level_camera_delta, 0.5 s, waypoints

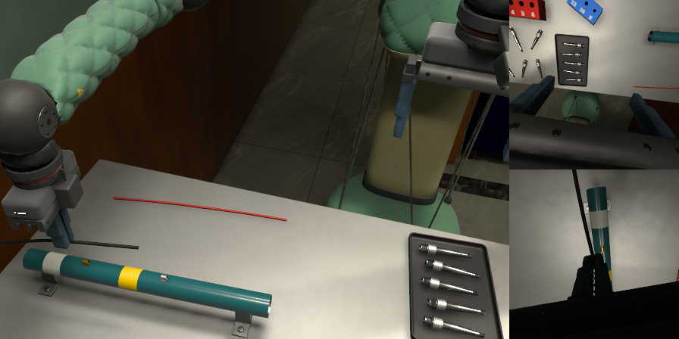R -275 520 453, 0 100 0, 12 0 99, 4. L 230 322 433, 0 100 0, -93 0 37, 110. Camera 1515, 0 65 76, 100 -1 0

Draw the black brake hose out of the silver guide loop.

R507500503500500500496 L500500500
